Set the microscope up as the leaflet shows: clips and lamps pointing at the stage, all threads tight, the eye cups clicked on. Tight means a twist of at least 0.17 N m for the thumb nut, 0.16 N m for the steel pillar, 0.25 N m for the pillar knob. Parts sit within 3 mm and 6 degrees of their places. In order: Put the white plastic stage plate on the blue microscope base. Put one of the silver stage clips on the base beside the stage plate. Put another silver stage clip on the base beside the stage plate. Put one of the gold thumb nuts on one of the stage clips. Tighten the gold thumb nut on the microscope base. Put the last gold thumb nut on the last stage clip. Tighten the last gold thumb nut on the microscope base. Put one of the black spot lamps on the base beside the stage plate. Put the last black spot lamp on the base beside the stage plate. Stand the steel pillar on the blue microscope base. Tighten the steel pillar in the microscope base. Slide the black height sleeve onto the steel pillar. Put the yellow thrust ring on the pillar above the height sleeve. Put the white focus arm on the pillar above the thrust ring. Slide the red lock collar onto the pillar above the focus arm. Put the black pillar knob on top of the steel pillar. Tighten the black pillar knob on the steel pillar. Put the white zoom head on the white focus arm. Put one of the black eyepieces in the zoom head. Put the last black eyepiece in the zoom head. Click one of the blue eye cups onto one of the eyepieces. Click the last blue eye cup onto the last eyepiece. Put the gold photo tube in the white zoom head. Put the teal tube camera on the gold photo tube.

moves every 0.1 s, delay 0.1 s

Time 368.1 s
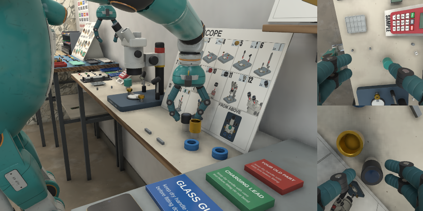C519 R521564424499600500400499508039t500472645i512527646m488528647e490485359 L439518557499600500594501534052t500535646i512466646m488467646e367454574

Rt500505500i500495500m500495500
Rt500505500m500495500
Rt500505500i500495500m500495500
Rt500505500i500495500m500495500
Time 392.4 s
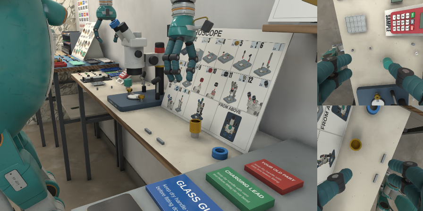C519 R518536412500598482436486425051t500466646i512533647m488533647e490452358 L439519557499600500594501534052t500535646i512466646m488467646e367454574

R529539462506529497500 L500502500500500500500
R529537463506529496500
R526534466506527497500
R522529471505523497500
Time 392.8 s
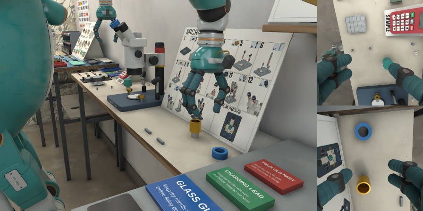C519 R531552396497600493409495460051t500466646i512533647m488533647e487459351 L440519557500600500594500534052t500535646i512466646m488467646e367454574

R516521479503517497500
R510513487502510498500
R505506494501505499500
hold
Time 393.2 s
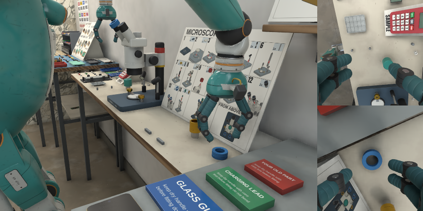C519 R538562387499600500401499486051t500466646i512533647m488533647e487464350 L440519557500600500594500534052t500535646i512466646m488467646e367454574

R500500500
hold
R500501500
R498507499
R496514499
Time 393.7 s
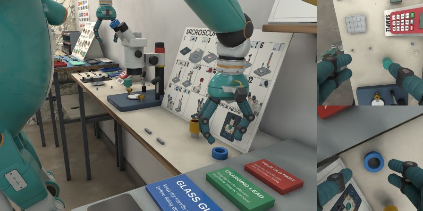C519 R539563386500600500401500487051t500466646i512533647m488533647e487464350 L440519557500600500594500534052t500535646i512466646m488467646e367454574

R497518499
R499518499
R499515500
R500509500
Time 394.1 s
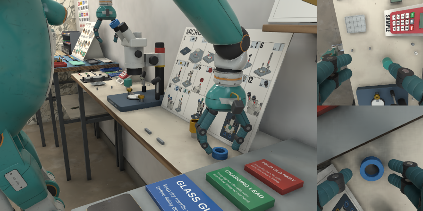C519 R538570386499600500401499487051t500466646i512533647m488533647e488468351 L440519557500600500594500534052t500535646i512466646m488467646e367454574

R500504500
hold
hold
Rt500505500i500496500m500495500
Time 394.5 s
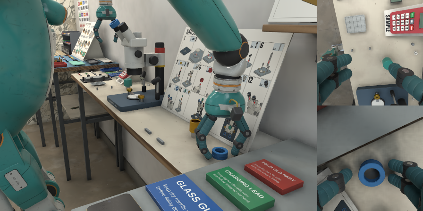C519 R538572386500600500401500487051t500466646i512533647m488533647e488470351 L440519557500600500594500534052t500535646i512466646m488467646e367454574

Rt500506500i500495500
Ri500495500m500495500
Rt500506500i500495500m500494500
Rt500506500i500495500m500494500
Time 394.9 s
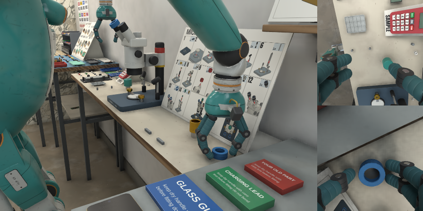C519 R538572386500600500401500487041t500471646i512529647m488529647e488469351 L440519557500600500594500534052t500535646i512466646m488467646e367454574

Rt500506500i500495500m500494500
Rt500506500i500495500m500494500
Ri500495500m500494500
Rt500502499i500499500m500498499
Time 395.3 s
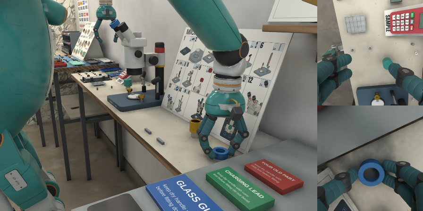C519 R538572386500600500401500487031t500476646i512524647m488523647e488469351 L440519557500600500594500534052t500535646i512466646m488467646e367454574

Rt500514495i500492498m500491497
Rt500525489i500483494m500482493
Rt500532484i500476491m500475490
Rt500530485 L500499500
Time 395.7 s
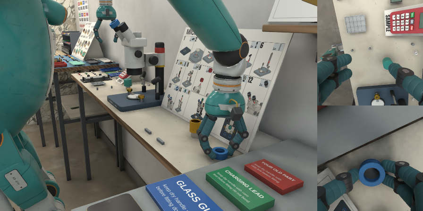C519 R538572386500600500401500487027t500478645i512523647m488522647e488469351 L440519557500600500594500534052t500535646i512466646m488467646e367454574

Ri500476491m500474490
hold
hold
R500495500e500493500
R500488500
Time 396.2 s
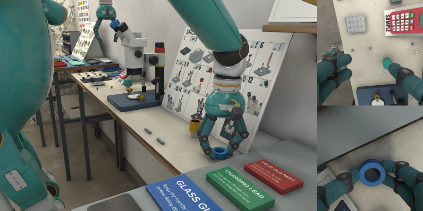C519 R538572386500600500401500487026t500479645i512523647m488522647e488470351 L440518557500600500594500534052t500535646i512466646m488467646e367454574

R500481500
R500477500
R500480500
R500486500
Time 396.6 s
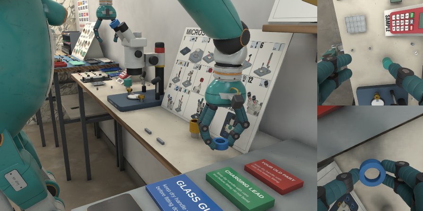C519 R537565386500600500401500487026t500479645i512523647m488522647e487464350 L440518557500600500594500534052t500535646i512466646m488467646e367454574

hold
hold
R500500500
hold
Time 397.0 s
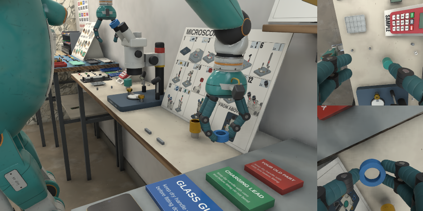C519 R537561386500600500401500487026t500479645i512523647m488522647e486463349 L440518557500600500594500534052t500535646i512466646m488467646e367454574

R500499501
R496495505500498499500
R490490512500496497500
R482483521500495496500
R475477530500493495500t500528487i500475490m500474489
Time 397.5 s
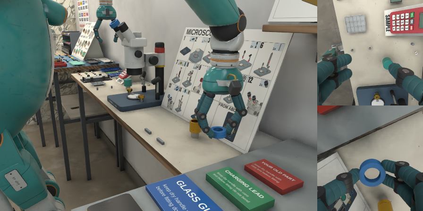C519 R535559389502600500401502484026t500479645i512523647m488522647e485461348 L440518557500600500594500534052t500535646i512466646m488467646e367454574

R471472535501491494500
R468470538501490494500
R468470539500490494500
R468469539500490494500e501487506
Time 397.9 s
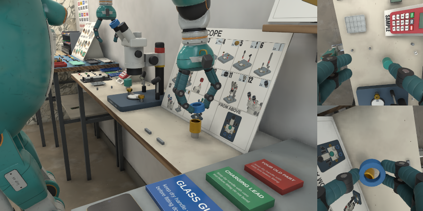C519 R523547403511599502405511472026t500479645i512523646m488522647e482455345 L440518557500600500594500534052t500535646i512466646m488467646e367454574

R468469539501490494500e503487509
R468469539501490494500e506490514
R467471539500490494500e509491517
R468469539500490494500e511491522
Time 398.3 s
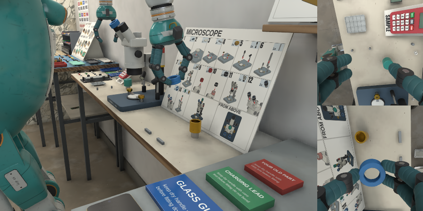C519 R509533420520598505412520458026t500479645i512523646m488522647e484449349 L439519557500600500594500534052t500535646i512466646m488467646e367454574

R468469539500490494500e512489527
R468470539500489494500e513488532
R468469539501489493500e511484537
R467470539501490494500e510483542
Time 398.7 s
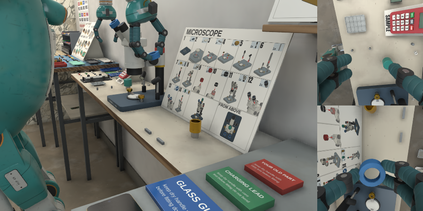C519 R494519437530595509422529444026t500479645i512523646m488522647e489444360 L440518557500600500594500534052t500535646i512466646m488467646e367454574

R468469539501490494500e506481545
R468469539500490494500e503479548
R468469538500490493500e499478549
R468470538501490493500e494477549
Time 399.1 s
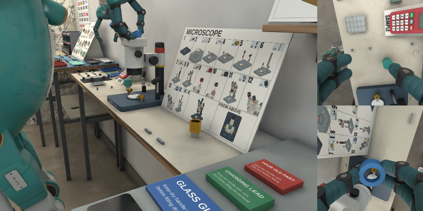C519 R480505454537592515435537434026t500479645i512523646m488522647e492436380 L440518557500600500594500534052t500535646i512466646m488467646e367454574

R469470538501490494500e489476546
R469472537501490494500
R474482531501492495500
R481495522500494496500
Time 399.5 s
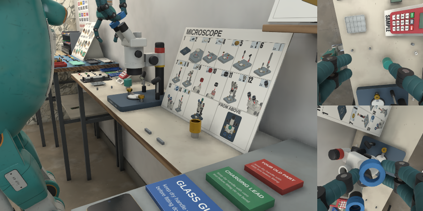C519 R466492471544587522450544425026t500479645i512523646m488522647e487426402 L440518557500600500594500534052t500535646i512466646m488467646e367454574

R491507512500496497500
R498513504501498499500
R500510500
hold
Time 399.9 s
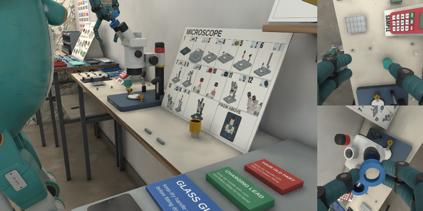C519 R460494477546585525457546422026t500479645i512523646m488522647e485426411 L440519557500600500594500534052t500535646i512466646m488467646e367454574

hold
hold
R506504499
R511507498
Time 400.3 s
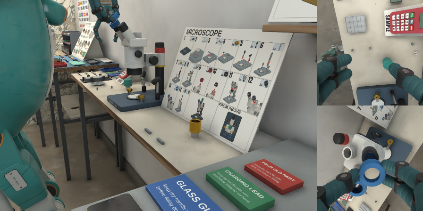C519 R461495477546585526457547423026t500479645i512523646m488522647e485426411 L439518557500600500594500534052t500535646i512466646m488467646e367454574

R511507499
R508506500
R505505501
R503504501
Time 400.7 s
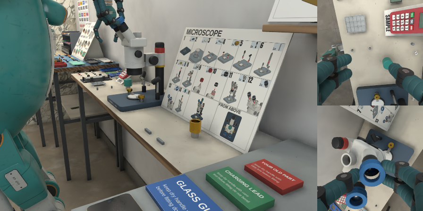C519 R465498477546585526457546422026t500479645i512523646m488522647e487429409 L440518557500600500594500534052t500535646i512466646m488467646e367454574

R502504501
R502504502
R502504502
R502504502
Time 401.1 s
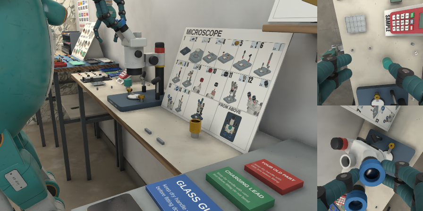C519 R466499478546585526457546422026t500479645i512523646m488522647e488430409 L440518557500600500594500534052t500535646i512466646m488467646e367454574

R502504501t500527488i500475489
R503505501
hold
hold
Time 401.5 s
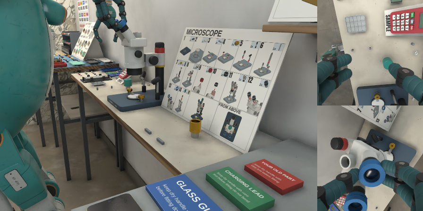C519 R466500478546585526457547423026t500479645i512522646m488522646e488431409 L439518557500600500594500534052t500535646i512466646m488467646e367454574

hold
hold
R500500500
R498497499
R497494498e496492499
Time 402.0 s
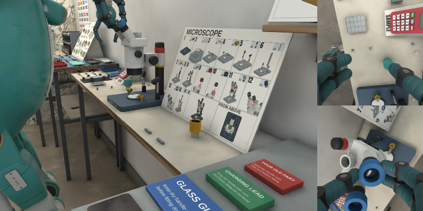C519 R466500478546585526457547423026t500479645i512522646m488522646e488431409 L439519557500600500594500534052t500535646i512466646m488467646e367454574

R495492497
hold
hold
R500500499
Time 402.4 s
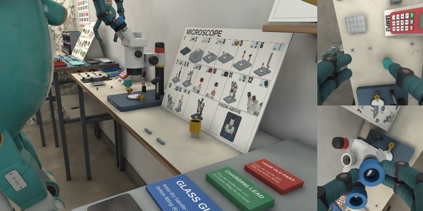C519 R465498477546585526457547423026t500478645i512522646m488522646e487428409 L439518557500600500594500534052t500535646i512466646m488467646e367454574

hold
hold
hold
R501503501
R503505502
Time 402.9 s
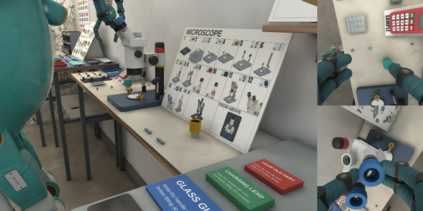C519 R465497477546585526457547423026t500478645i512522646m488522646e487428409 L440518557500600500594500534052t500535646i512466646m488467646e367454574

R503506502
R503505501
R502504501
R502503500
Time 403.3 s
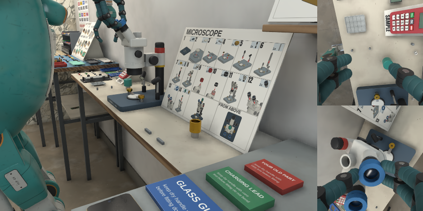C519 R466500478546585526457547423026t500478645i512522646m488522646e488430409 L440518557500600500594500534052t500535646i512466646m488467646e367454574

hold
R502502500499500500500
R501502501
hold
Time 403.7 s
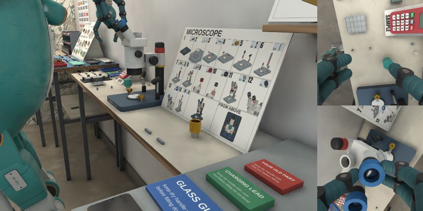C519 R466500478546585526458547422026t500479645i512522646m488522646e488430409 L439518557500600500594500534052t500535646i512466646m488467646e367454574

hold
R501501500
Rt500522492i500482494m500480493
Rt500508498i500494498m500493498
Rt500499500i500501500m500501500
R501501500t500498500i500502500m500502500
Rt500497500i500503500m500503500
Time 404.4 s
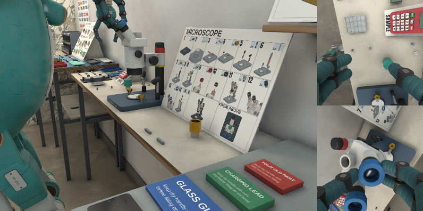C519 R466500478546585526458547422029t500477645i512523646m488523647e488430409 L439518557500600500594500534052t500535646i512466646m488467646e367454574

Rt500496500i500504500m500504500
R500500500t500489500i500511500m500511500
Ri500509501m500509500
Rt500493500i500506501
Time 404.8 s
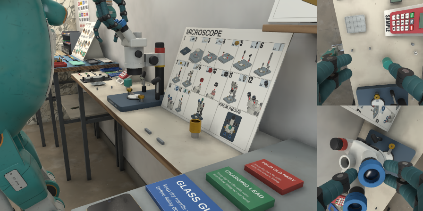C519 R466500478546585525457546422039t500472646i512528646m488528647e488430409 L440518557500600500594500534052t500535646i512466646m488467646e367454574

Ri500502500
hold
hold
R496492498
R493487493500501500500t500503500i500497500m500497500
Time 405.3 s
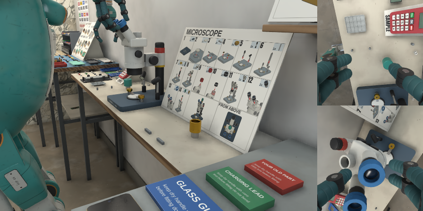C519 R466500478546585525457546422052t500465646i512534646m488534647e488430409 L440518557500600500594500534052t500535646i512466646m488467646e367454574

R500494485500509502500t500506499i500496500m500496500
R512508478500519505500t500502500i500497500m500497500
R525522471499528508500t500507499i500495499m500494499
R534531466499534509500t500499500i500499500m500499500e512519477
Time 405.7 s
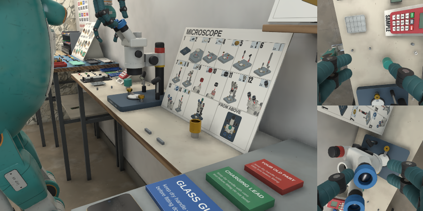C519 R467498472546587519445545429045t500469645i512531646m488531647e488429406 L439518557500600500594500534052t500535646i512466646m488467646e367454574

R537535464499536509500i500501500m500501500e512521472
R538535464500536509500i500502501e511523469
R537535464502536509500e508523466
R537535464503536509500
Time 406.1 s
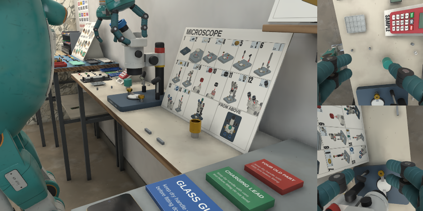C519 R483513456537593495411533469045t500469645i512531646m488530646e493438394 L440518557500600500594500534052t500535646i512466646m488467646e367454574

R538534464504536508500
R538536463505536507500
R538536463506536506500
R538535462507536505500
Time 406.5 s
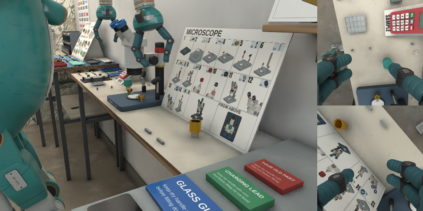C519 R500529440518597486405521524046t500468645i512531647m488531646e495449377 L440518557500600500594500534052t500535646i512466646m488467646e367454574

R537535462508536504500e493515468
R536535463509535503500e492513472
R534533465509533502500
R530528469507528501500
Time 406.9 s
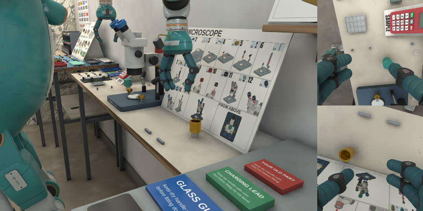C519 R516545423503600492431508572046t500468645i512531647m488531646e492456363 L440518557500600500594500534052t500535646i512466646m488467646e367454574

R522520478505521500500
R514512486503513500500
R506506494502506500500
hold
